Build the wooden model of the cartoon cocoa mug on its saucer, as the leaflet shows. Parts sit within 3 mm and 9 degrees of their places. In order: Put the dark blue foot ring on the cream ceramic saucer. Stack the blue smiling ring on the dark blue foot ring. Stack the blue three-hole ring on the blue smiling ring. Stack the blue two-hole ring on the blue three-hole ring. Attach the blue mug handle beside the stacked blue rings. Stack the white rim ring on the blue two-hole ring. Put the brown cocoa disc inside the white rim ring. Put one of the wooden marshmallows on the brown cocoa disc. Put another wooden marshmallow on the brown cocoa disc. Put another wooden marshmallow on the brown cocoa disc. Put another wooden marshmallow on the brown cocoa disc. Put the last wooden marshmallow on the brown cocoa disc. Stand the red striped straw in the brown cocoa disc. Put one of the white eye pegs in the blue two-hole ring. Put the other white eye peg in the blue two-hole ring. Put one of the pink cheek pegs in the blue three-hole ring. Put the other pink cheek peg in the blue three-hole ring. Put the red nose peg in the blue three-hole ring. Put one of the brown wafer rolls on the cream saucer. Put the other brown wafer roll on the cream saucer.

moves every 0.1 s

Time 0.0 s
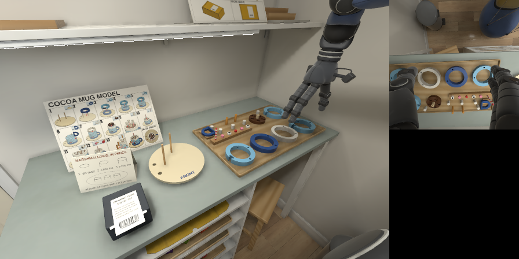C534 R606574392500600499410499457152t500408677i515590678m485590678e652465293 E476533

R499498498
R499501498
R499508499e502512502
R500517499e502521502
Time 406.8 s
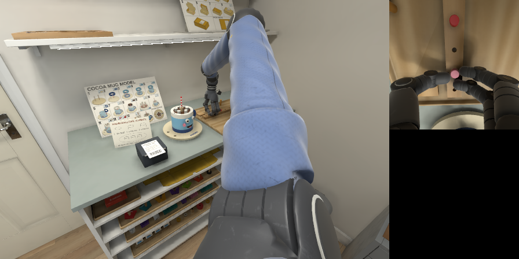C532 R528636517500600497553497415010t500482658i515519660m485509660e543504409 E440532

Rt500504499
hold
Ri500497499
Ri500496499
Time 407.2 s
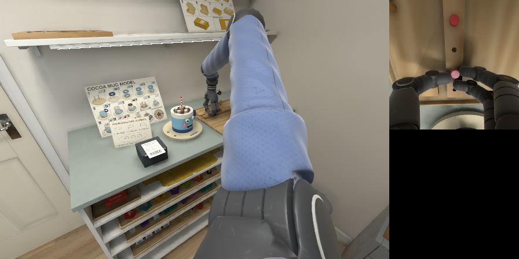C532 R528636517500600497553497415007t500484657i515519660m485508659e543504409 E440532

Rm500499500
hold
hold
R501495498
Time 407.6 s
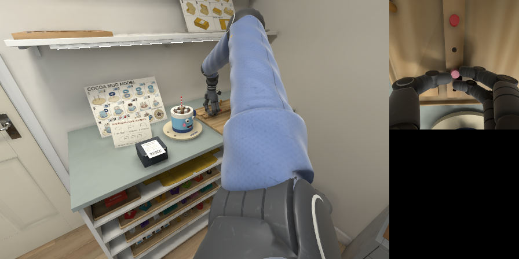C532 R528636517500600497553497415006t500484658i515518660m485508659e543504409 E440532

R501491498
R500488498
R500486498
R500483498
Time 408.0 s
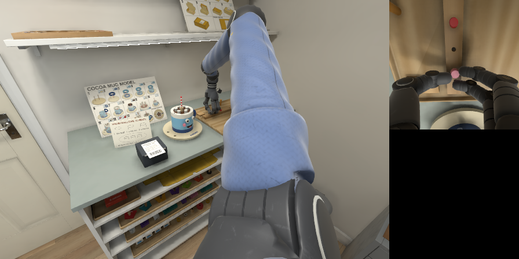C532 R528632517500600496553497415006t500484658i515518660m485508659e544502408 E440532

R500483499
R500488499
hold
hold
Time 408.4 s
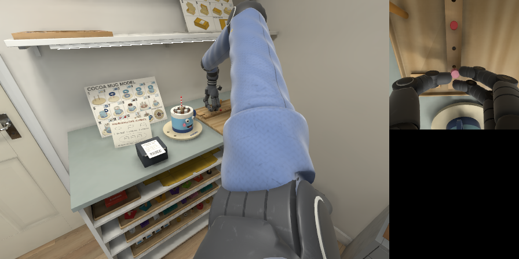C532 R528628517500600497553497415006t500484658i515518660m485508659e543500407 E440532

hold
R500487497
R500474496501499501500
R498457493502495504500e504481490
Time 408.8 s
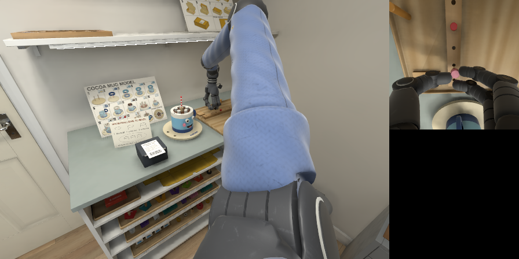C532 R528625517500600497553497416006t500484658i515518660m485508659e544496405 E440532

R497447490502490508500e511474484
R495451487503486510500e519475482
R495462486505485511500e524479482
R495468487505484512500e524483483
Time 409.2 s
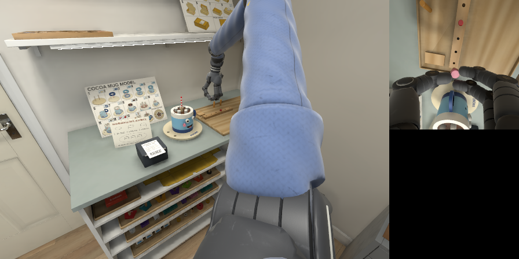C532 R526604513486599501568510427006t500484658i515518660m485508659e552482395 E440532

R495470485506482514500e527485482
R494474482509480515500e531487481
R493477479511478517500e533491482
R492479478514477518500e536496484
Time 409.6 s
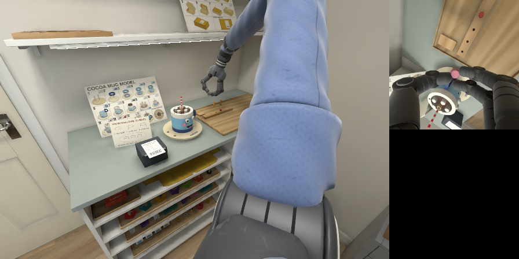C532 R523593505465593505581533452006t500484658i515518660m485508659e564472385 E440532

R492484477516477518500
R491489476518476518500
R491493475521476519500
R490498474524476520500
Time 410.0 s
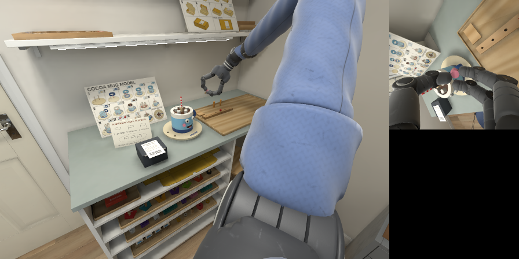C532 R519587496439578512578562494006t500484658i515518660m485508659e582472376 E440532

R489502473527477520500
R488507473529480519500
R488512473531483518500
R488519473532485518500
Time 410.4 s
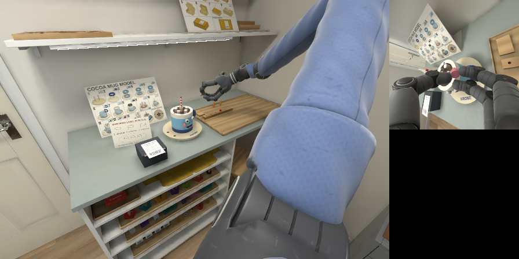C532 R513589485416551517553572545006t500484658i515518660m485508659e599482374 E440532

R488526473533487518500
R487536474533489517500
R488545476532492515500
R489553478528495513500
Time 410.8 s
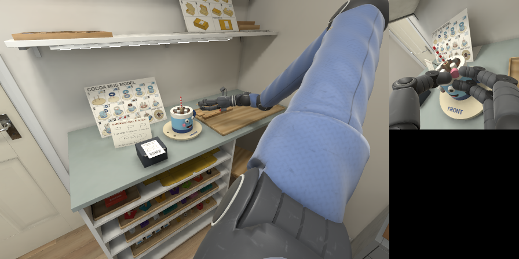C532 R509603474404520520528550582006t500484658i515518660m485508659e608504383 E440532

R491555485520498510500
R494552490513499507500
R496539494506499504500
R498523497
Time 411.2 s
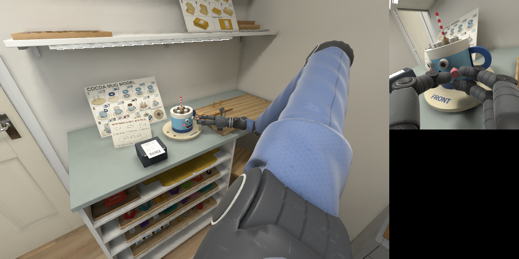C532 R506623469402505521521535591006t500484658i515518660m485508659e607527393 E440532

R500509497501500500500
hold
hold
R500499499
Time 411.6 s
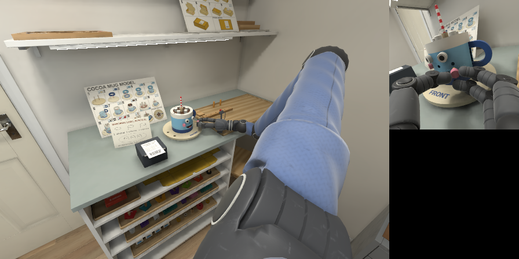C532 R506626469402505521521534592006t500484658i515518660m485508659e607529394 E440532

hold
hold
R501498499
hold
R500499499
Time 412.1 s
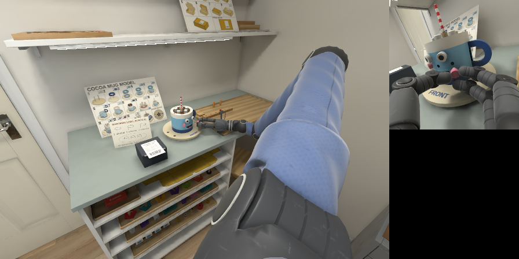C532 R507626469402505521521534592006t500484658i515518660m485508659e606529394 E440532

hold
R500498499
hold
R499495499500498501500
R496491500500495502500
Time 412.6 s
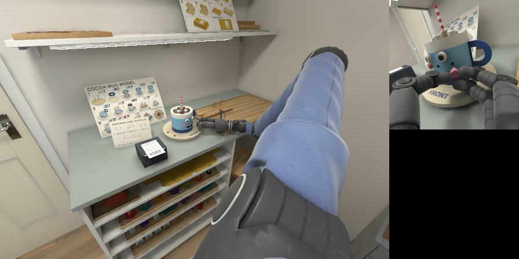C532 R506626470402504519520534592006t500484658i515518660m485508659e606530394 E440532

R493492500500496502500
R492495500500498501500
R494497499
hold
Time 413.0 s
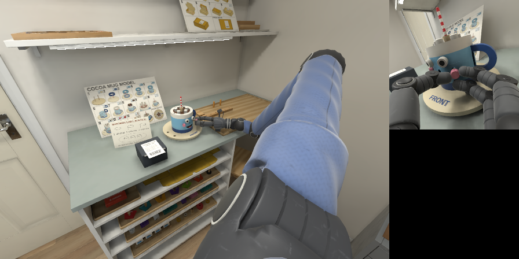C532 R503624470401503515515534593006t500484658i515518660m485508659e606532395 E440532

hold
hold
R503497497501503501500
R505496497501505503500
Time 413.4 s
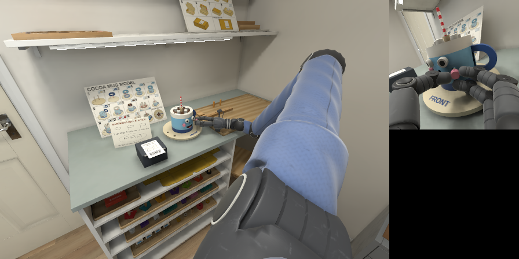C532 R504624470401502517517534593006t500484658i515518660m485508659e606531395 E440532

R504496497500504502500
hold
hold
hold
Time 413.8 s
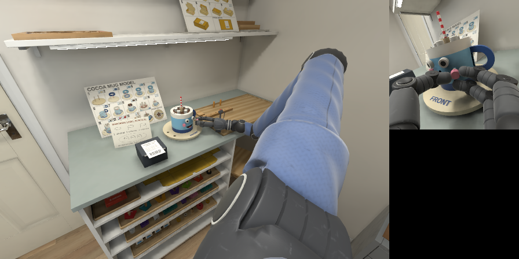C532 R505624469402500520519535592006t500484658i515518660m485508659e607531394 E440532

R500499499
R498499499
R497498499
R496498499
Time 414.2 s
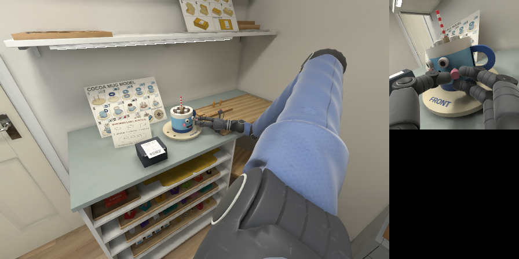C532 R504624470402500520519535592006t500484658i515518660m485508659e606531395 E440532

R495498500
R495498500
R496498499
hold
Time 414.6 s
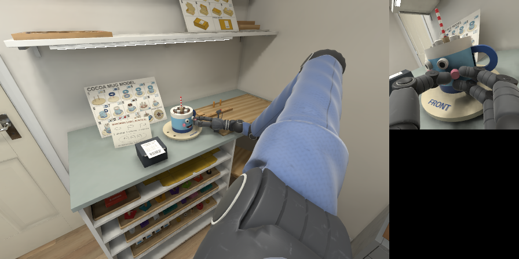C532 R502624470402500520519535592006t500484658i515518660m485508659e606532395 E440532

hold
hold
hold
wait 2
R500497498
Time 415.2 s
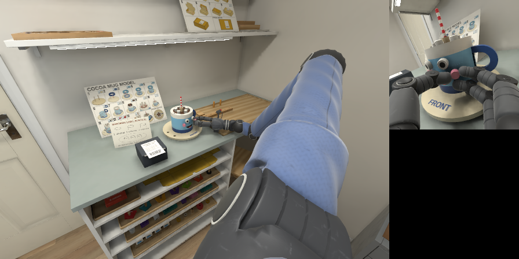C532 R502624470402500520519535592006t500484658i515518660m485508659e606531395 E440532

hold
hold
hold
hold
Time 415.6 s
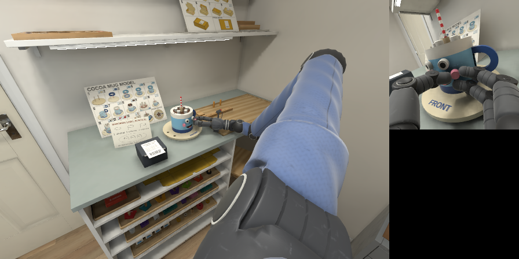C532 R502624470402500520519535592006t500484658i515518660m485508659e606531395 E440532

R498497498
R496497498
R495497499
R496498499
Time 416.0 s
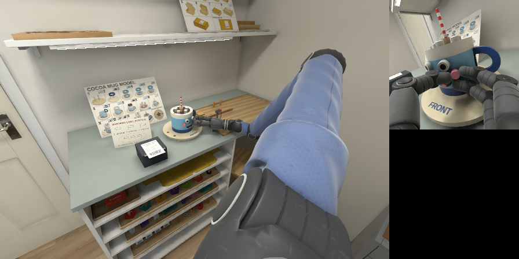C532 R500623470402500520519535592006t500484658i515518660m485508659e606531395 E440532

R496498499t500501500
R500498498
hold
hold
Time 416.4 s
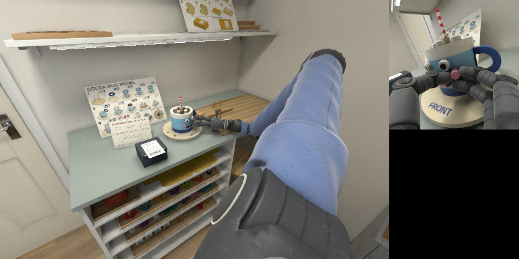C532 R500623470402500520519535592006t500484658i515518660m485507659e606531395 E440532

hold
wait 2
Ri500498499
Rt500501500i500499500
Rt500499500i500501500
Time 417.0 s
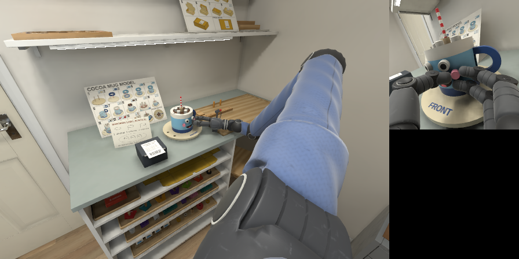C532 R500623470402500520519535592006t500484658i515518660m485507659e606531395 E440532

Rt500498500i500502500m500502500
Rt500496500i500503500m500504500
Rt500496500i500504500m500505500
Ri500503500m500507500
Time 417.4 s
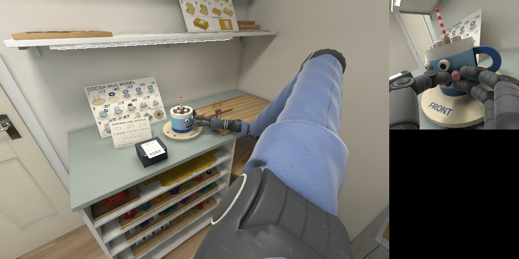C532 R500623470402500520519535592011t500481658i515520660m485510659e606531395 E440532

Ri500499500m500508501
Ri500497500
R504498498m500504501
R509498497
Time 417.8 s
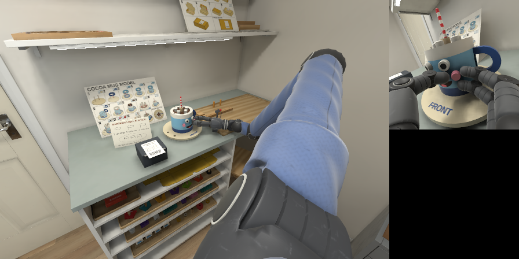C532 R500623470402500520519535592017t500479658i515520660m485518660e606531395 E440532

R512498497
R511498497m500501500
R507498498
hold
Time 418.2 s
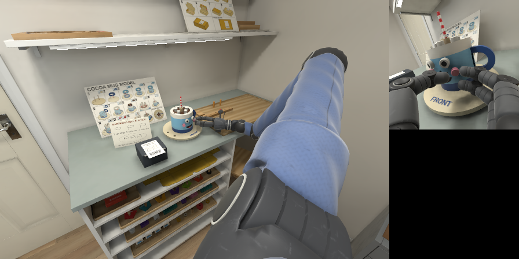C532 R504623469402501520519535592017t500479658i515519660m485519660e606530394 E440532

R501498498
hold
R501498499
hold
R501498501
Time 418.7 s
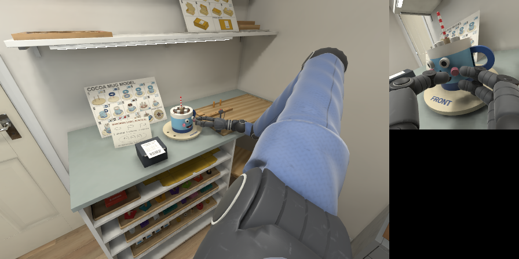C532 R505623469402500520519535592018t500479658i515519660m485519660e607530394 E440532

R502498506
R504499511
R504499512
R504499511
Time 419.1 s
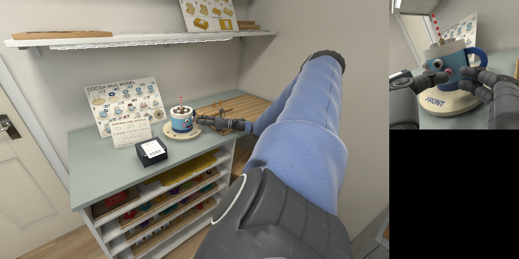C532 R506623474402501520519534592018t500479658i515519660m485519660e606532395 E440532

R502498505
hold
hold
hold
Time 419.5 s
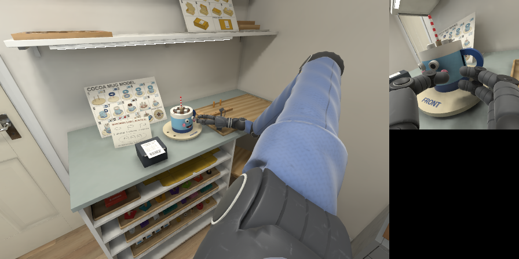C532 R506623475402500520519535592018t500479658i515519660m485519660e606533395 E440532

hold
R498499499
R496498499
R495498499
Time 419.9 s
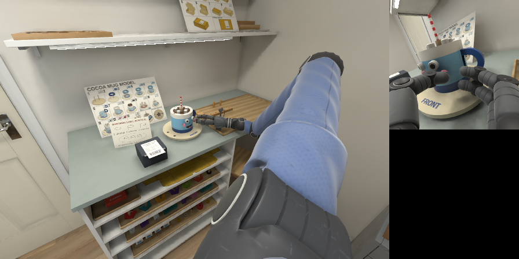C532 R505624475402500520519535592018t500479658i515519660m485519660e606533395 E440532

R496497500
R496498500
R497498499
R501498498
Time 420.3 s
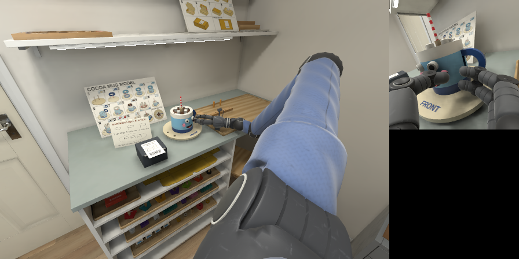C532 R504624476402500520519535592017t500479658i515519660m485519660e606534396 E440532

R504498498
R506498498
R506498498
R506498498
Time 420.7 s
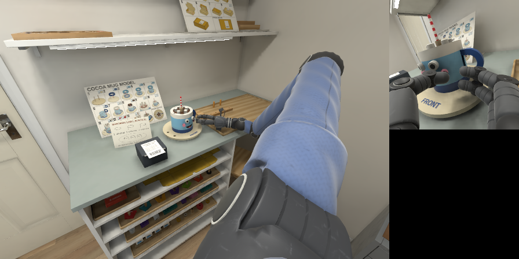C532 R506623475402501520519535592017t500479658i515519660m485519660e606533395 E440532

R504498498
R502498498
hold
hold
R502489500499500499500t500501500m500499500
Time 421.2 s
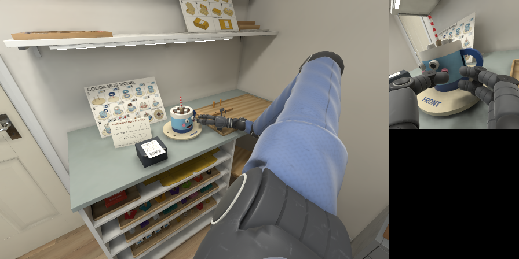C532 R507623475402500520519535592017t500479658i515519660m485519660e606533395 E440532

R505479504497500496500
R513470514491501489500
R521466524485502481500
R527470531481504476500
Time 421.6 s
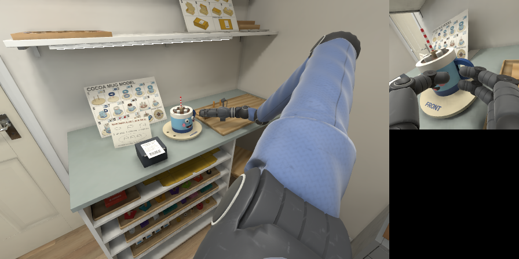C532 R512614481404518520526543587016t500480658i515519660m485518660e607516389 E440532

R528478535479505473500
R526486534480507473500
R524491531482508475500e472468501
R522494527484508477500
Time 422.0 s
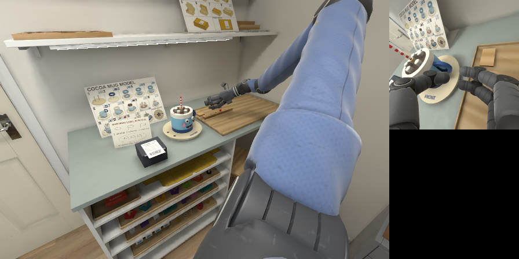C532 R522609495418554518548551571016t500480658i515519660m485518660e597495385 E440532

R520496525487508479500
R518498524489509480500
R517500522489509480500e462494517
R517502522490509480500e465500518
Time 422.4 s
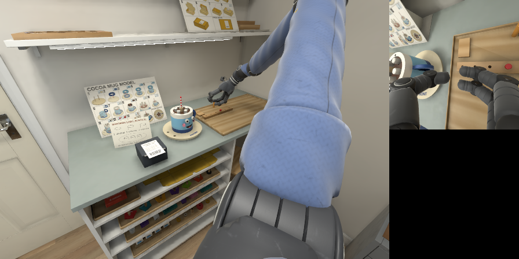C532 R530609507439579513571545554016t500480658i515519660m485518660e582488389 E440532

R517504521491509481500e464506520
R516505520492509481500e461510522
R514507518493509483500e462514523
R512508516495508485500e464516522
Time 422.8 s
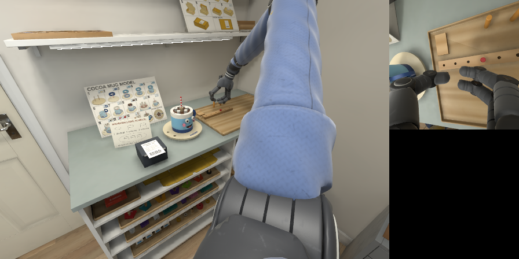C532 R537612516464593507587530538016t500480658i515519660m485518660e567489396 E440532

R513509514496507486500e465519522
R513508514496507486500e464523523
R512510513496506486500e465528523
R510514512497506487500e468532523
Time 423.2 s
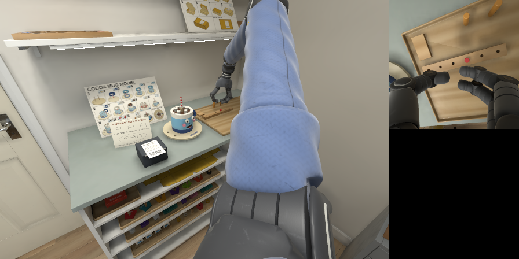C532 R543616524484599503595514527016t500480658i515519660m485518660e553495403 E440532

R509518511498506488500e471535522
R510518511498505489500
R508518508499504491500
R505518504500502494500
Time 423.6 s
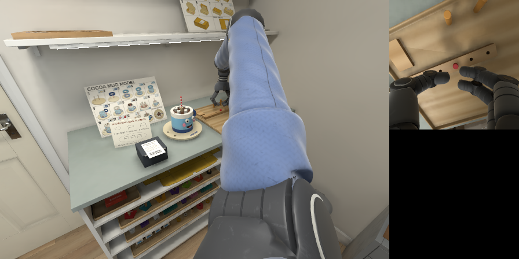C532 R547626529502600500598498518016t500480658i515519660m485518660e542505410 E440532

R503513501500501497500
hold
hold
hold
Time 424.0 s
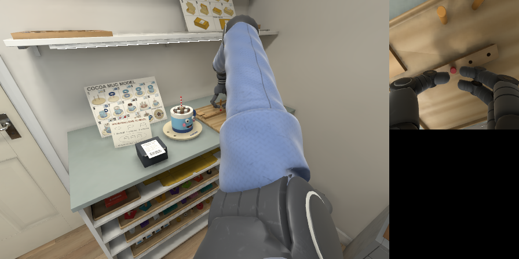C532 R548630530505600499598495517016t500480658i515519660m485518660e540508411 E440532

hold
R499506496500500501500
R499514495500500502500
R500515495
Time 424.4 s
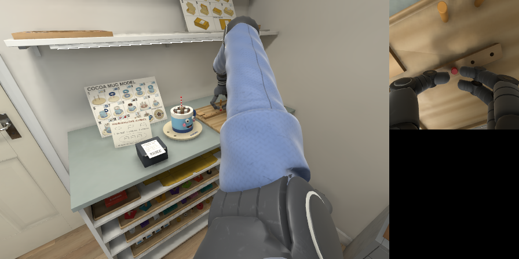C532 R548633530504600499599496517016t500480658i515519660m485518660e541510412 E440532

R500511497
R499504498
hold
Rt500499501
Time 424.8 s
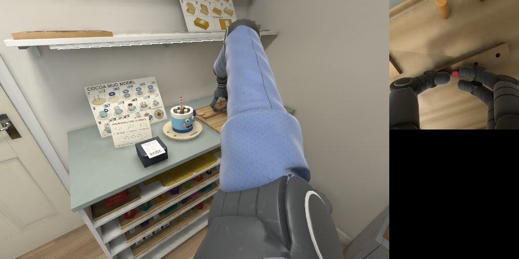C532 R548636529503600499599497517015t500481658i515519660m485518660e542511412 E440532

R501499498i500499500
Rt500502501i500496500m500496500
Rt500504501i500495500m500495500
Ri500495500m500495500
Rt500503501i500499500m500495500
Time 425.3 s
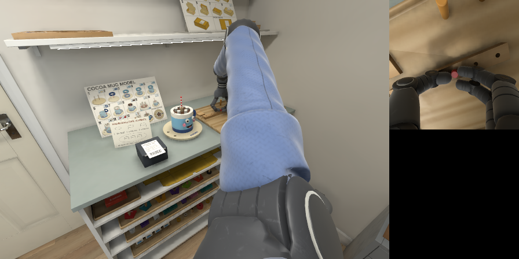C532 R548636530503600499599497517008t500484658i515515660m485514660e542511412 E440532

Rt500498501i500501500m500495500
R501500498m500495500
Rm500495500
Rt500501500i500498500m500500499
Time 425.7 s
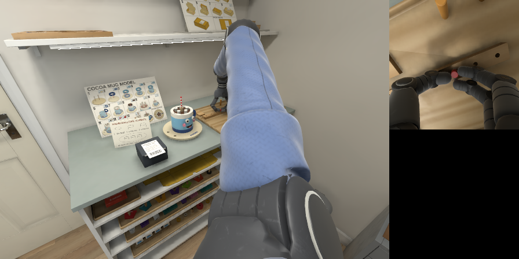C532 R548636530503600499599497517006t500483658i515516660m485508660e542511412 E440532

Rt500503499i500497499m500500499
hold
Ri500497499
hold
